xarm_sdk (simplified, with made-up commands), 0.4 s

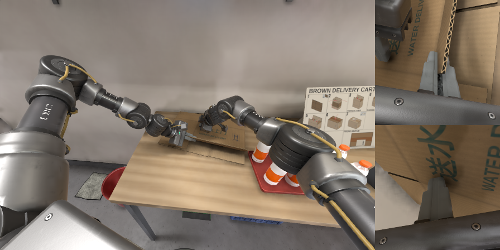R 699 180 28, 47 45 -76, -84 -4 -54, 0. L 570 182 38, 52 -59 -62, -78 -5 -62, 3. Base. Head 22 39. Camera 129 32 497, 72 30 -62, 38 -92 0
right.set_servo_cartesian([699.4, 180.3, 28.4, -144.5, 21.0, -72.8])
right.set_gripper_position(0)
left.set_servo_cartesian([570.2, 182.2, 37.6, -134.9, -29.1, -112.6])
left.set_gripper_position(23)
base.move(0.0, 0.0, 0.0)
head.move(22.4, 38.7)

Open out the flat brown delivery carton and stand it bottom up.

right.set_servo_cartesian([688.1, 163.9, 58.3, -145.3, 21.0, -72.9])
right.set_gripper_position(3)
left.set_servo_cartesian([571.1, 182.7, 38.4, -135.3, -28.8, -111.4])
left.set_gripper_position(0)
